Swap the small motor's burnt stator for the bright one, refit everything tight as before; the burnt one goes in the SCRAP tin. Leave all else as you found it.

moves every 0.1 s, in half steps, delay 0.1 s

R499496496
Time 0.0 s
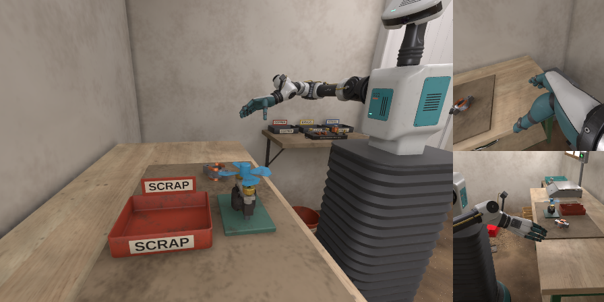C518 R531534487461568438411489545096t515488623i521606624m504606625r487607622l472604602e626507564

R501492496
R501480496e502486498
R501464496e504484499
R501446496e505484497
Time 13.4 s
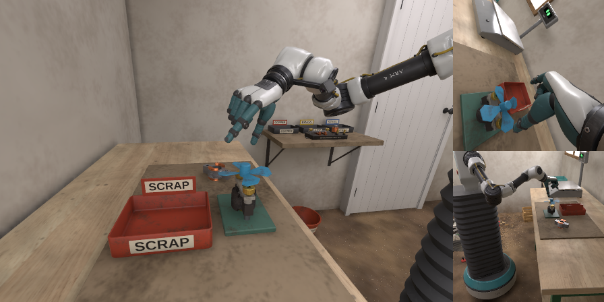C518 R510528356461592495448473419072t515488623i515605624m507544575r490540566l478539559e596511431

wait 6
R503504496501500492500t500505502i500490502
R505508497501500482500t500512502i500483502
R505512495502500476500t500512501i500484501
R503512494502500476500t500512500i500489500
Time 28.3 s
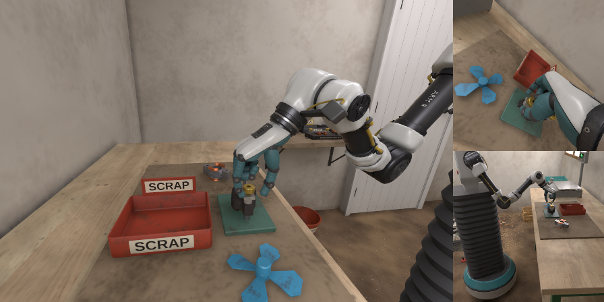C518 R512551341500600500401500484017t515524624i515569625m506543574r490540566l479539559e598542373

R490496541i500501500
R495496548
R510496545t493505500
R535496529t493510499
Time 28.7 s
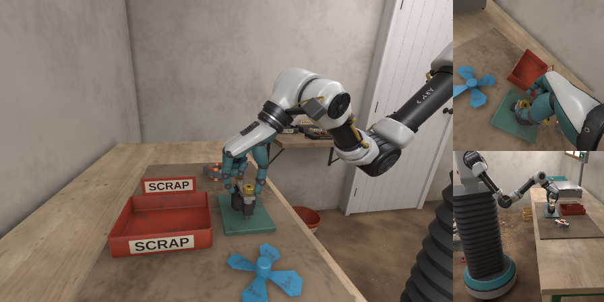C518 R509551348500600500401500484025t519516625i515570625m506543574r490540566l479539559e597541382

R548498503t496507499
R535496474t499502500
R516496456t500499500
R510496449i500499500
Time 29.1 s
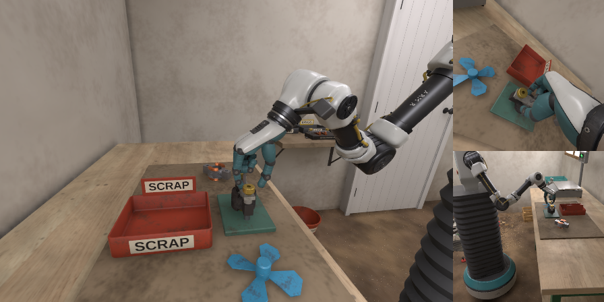C518 R516551349500600500401500485018t514525624i514573626m506543574r490540566l479539559e601544381

R494496454t501499500
R467498471i501492499
R456496498i500497500
R471496525i500499500
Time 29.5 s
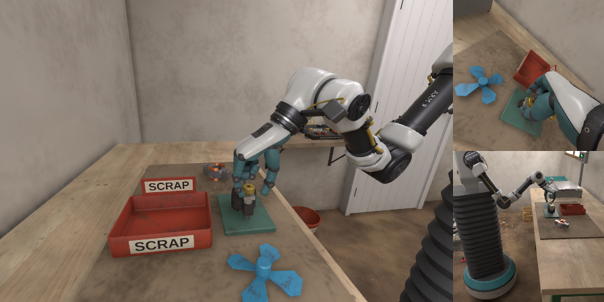C518 R512551341500600500401500484017t515524624i515569625m506543574r490540566l479539559e598542372

R490496541i500501500
R495496548
R494496542t493505499
R493496525t492509499
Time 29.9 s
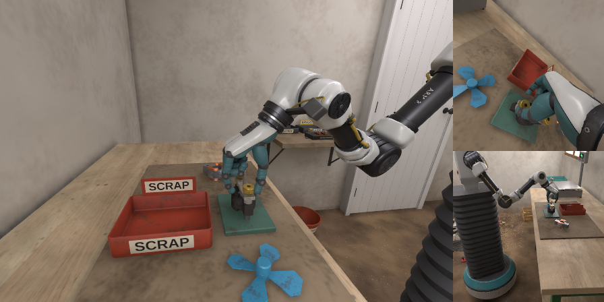C518 R509551348500600500401500484025t520516625i515570625m506543574r490540566l479539559e597541382

Rt494509498
Rt498503500
Rt501500500
Rt502498501
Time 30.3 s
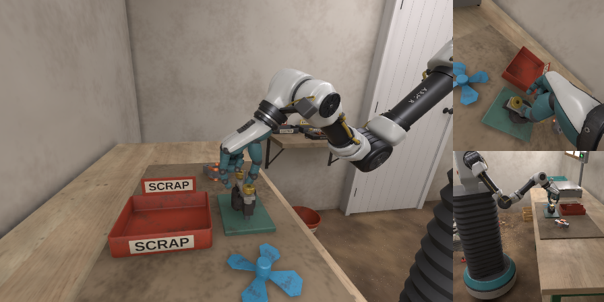C518 R508551350500600500401500484016t513526624i515570625m506543574r490540566l479539559e596541383

hold
R504498501
R504498501
hold
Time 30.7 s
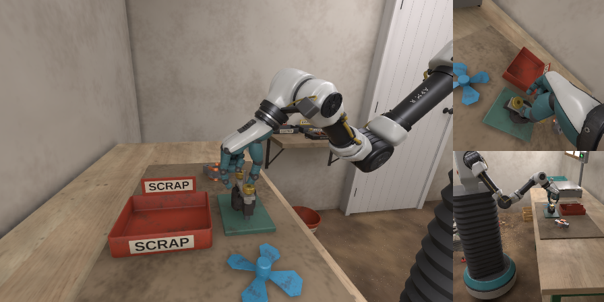C518 R508551350500600500401500484017t515524625i515570625m506543574r490540566l479539559e597541383

hold
R532496504
R556496504
R551496489
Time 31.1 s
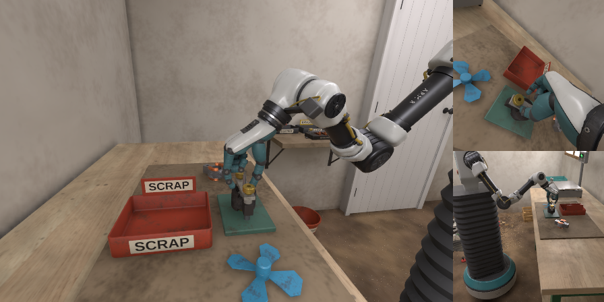C518 R513551351500600500401500484017t515524625i515570625m506543574r490540566l479539559e600543386

R526496468
R509496453
R504498448i501495500
R481498460i502490500
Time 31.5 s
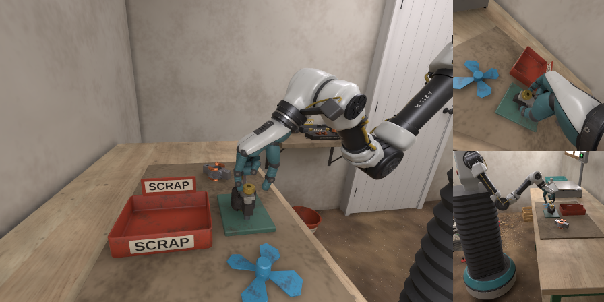C518 R516551344500600500401500485021t515524625i514576626m506543574r490540566l479539559e602545376

R457496480i501490499
R459494511i500498500
R479496535i500501500
R494498546
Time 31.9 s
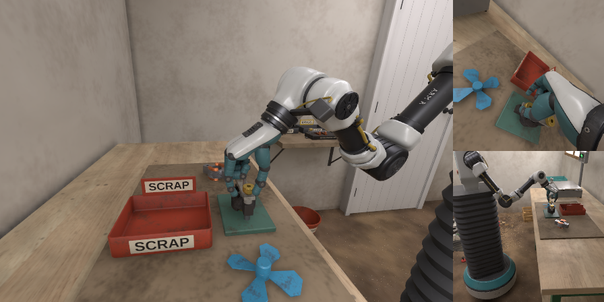C518 R510551343500600499401500484019t521521625i515569626m506543574r490540566l479539559e597542376

R499496547
R524498537t493507499
R548496517t494508498
R545496486t499502499
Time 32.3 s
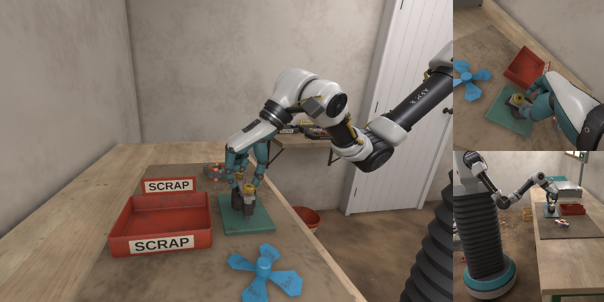C518 R513551351500600500401500484017t514524624i515569626m506543574r490540566l479539559e600543386

R525494464
R511496453
R505498450
R481498462i502491499
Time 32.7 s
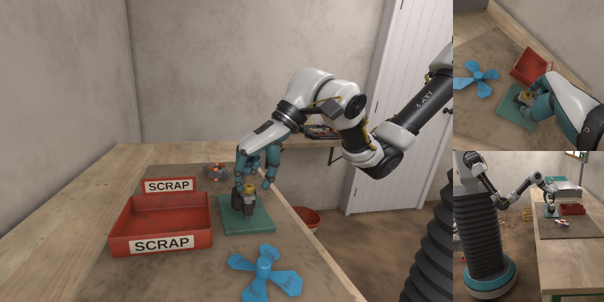C518 R516551344500600500401500485020t514524624i514576626m506543574r490540566l479539559e602545376

R457498482i501491498
R459496511i500498499
R482496533i500501500
R494496546
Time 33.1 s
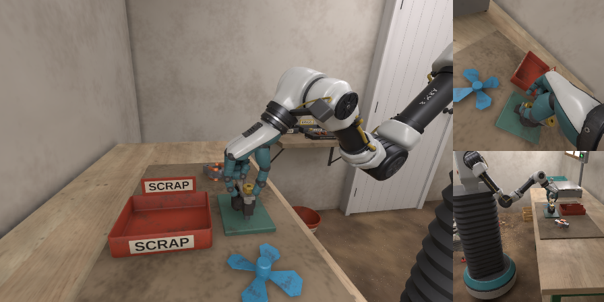C518 R510551343500600499401500484019t520522624i516569625m506543574r490540566l479539559e597542375

R499496549t494502500
R523496539t493507499
R548496517t495508499
R547498486t499502500
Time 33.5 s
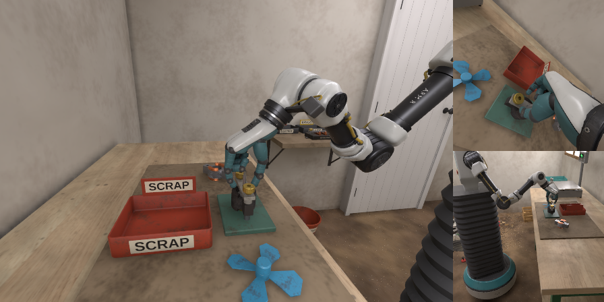C518 R513551351500600500401500484017t514524624i516570625m506543574r490540566l479539559e600542386

R525496464
R511496451t501499500
R503498450t501499500
R481498460i502491499
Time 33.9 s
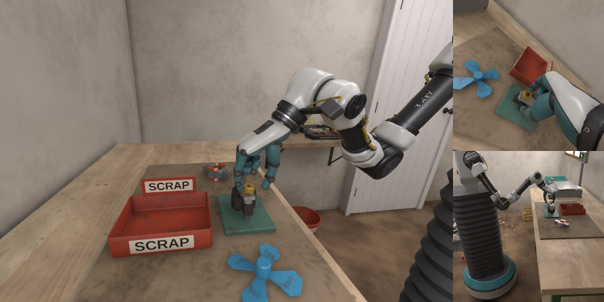C518 R516551344500600499401500484020t514524624i515576626m506543574r490540566l479539559e602545376

R457496482i501491499
R459494511i500498500
R479496535
R495496546i499502500
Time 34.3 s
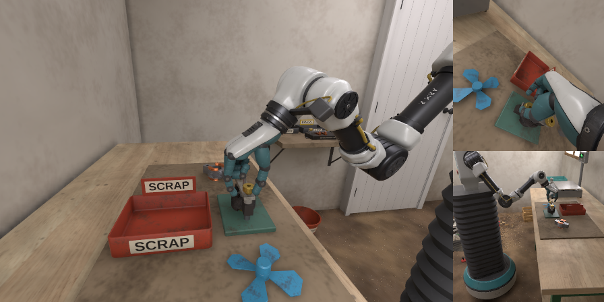C518 R510550343500600499401500484020t521521625i516569625m506543574r490540566l479539559e597542375

R501496549t494503500
R524498537t493508499
R548498517t495508499
R547498486t499502499
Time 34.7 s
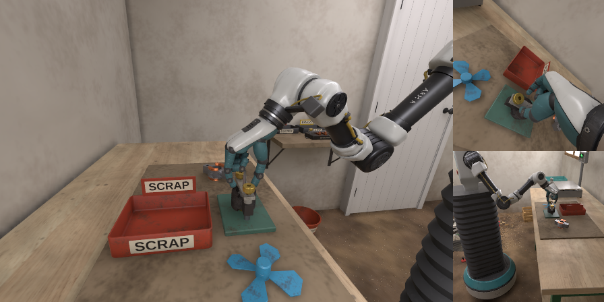C518 R513551351500600500401500484017t515525624i515570625m506543574r490540566l479539559e600542386

R525494464t500499500
R509494451
R503498450i501495500
R481498462i502491499
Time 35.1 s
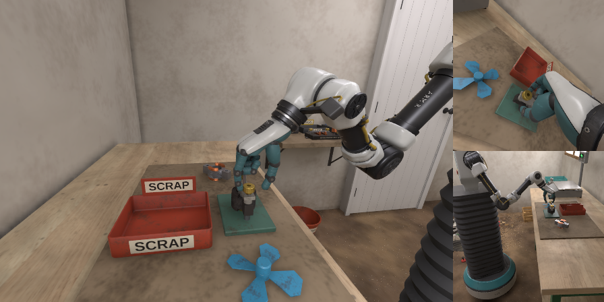C518 R516550344500600500401500484020t514524624i514575626m506543574r490540566l479539559e602545376

R456496484i502491499
R459494513i500498500
R479496535i500501500
R495498546
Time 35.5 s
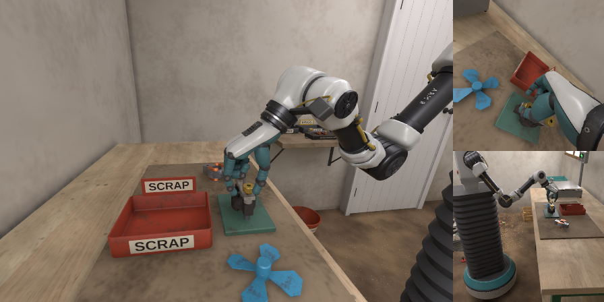C518 R510550343500600499401500484020t521520625i515569625m506543574r490540566l479539559e597542376

R501498547t494504499
R524498537t493508499
R548496515t496508499
R545496486t499502500
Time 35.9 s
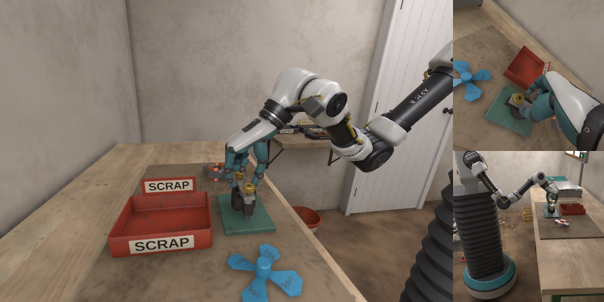C518 R513550351500600500401500484017t514525624i516570625m506543574r490540566l479539559e600542386

R525496464t500499500
R511496451t501498500
R505498450
R481498462i502491500
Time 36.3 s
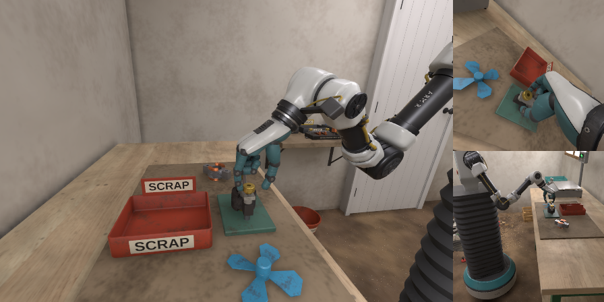C518 R516550344500600500401500484020t515524624i515575625m506543574r490540566l479539559e602545376

R456496484i501491500
R459496513i500498500
R479496535
R495496546i499502500
